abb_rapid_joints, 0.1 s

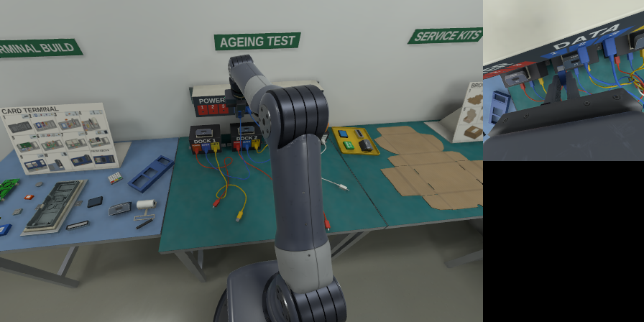R joints -9 41 50 -4 68 9, 685 83 227, 35 -1 -94, 0 -100 1, 13. Torso joints 429. Base. Head -6 47. Camera 20 145 654, 68 -7 -73, -10 -99 0
MoveAbsJ [-8.7,41.5,50.2,-3.6,68.4,9.4], vmax, fine, tool0;
g_MoveTo 13.4;
Set_torso [428.9];
Set_base [0.0,0.0,0.0];
Set_head [-6.0,47.0];

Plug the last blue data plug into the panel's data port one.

MoveAbsJ [-8.4,43.7,46.7,-3.0,69.2,9.0], vmax, fine, tool0;
g_MoveTo 0.0;
Set_base [0.1,0.0,0.0];
